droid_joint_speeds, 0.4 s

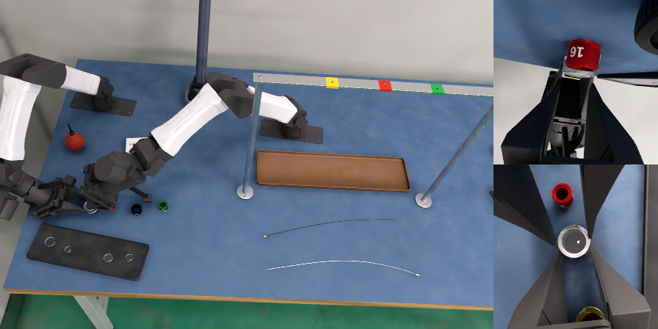R joints -10 39 90 65 56 66, 429 -234 19, -10 59 -80, 99 16 0, 32. L joints 49 50 69 9 64 -19, 425 -210 34, 13 -82 -55, 99 16 0, 31. Camera 985 196 1103, -57 -1 -82, -13 99 7

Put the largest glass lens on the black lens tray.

[0.00, 0.00, 0.00, 0.00, 0.00, 0.00, 0.59, 0.01, 0.03, -0.03, -0.01, 0.00, 0.00, 0.58]
